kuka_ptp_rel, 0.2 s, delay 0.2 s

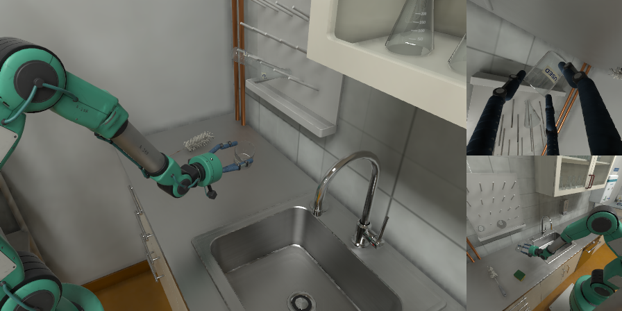R joints -23 -12 56 107 2 -47 -64, 720 281 140, 91 35 -23, -35 34 -87, 83. Torso joints 48. Camera 240 -651 844, 37 75 -55, 89 -46 -3

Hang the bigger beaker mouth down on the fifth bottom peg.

PTP_REL {A1 0.60, A2 0.83, A3 2.53, A4 -2.32, A5 -0.07, A6 -8.70, A7 10.99}
GRIP(72.9)
